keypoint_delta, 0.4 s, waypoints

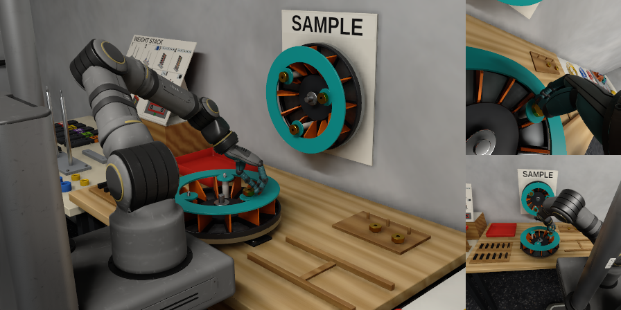R 21 517 1298, 0 100 1, 98 0 -21, 0, tips 23 44 96, 18 51 104, 3 56 105. Base. Camera 1430, -1 31 95, 100 4 0

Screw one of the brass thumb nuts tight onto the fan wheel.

R497481496457500507540501488t489467509i500516502m500511501 B500500500
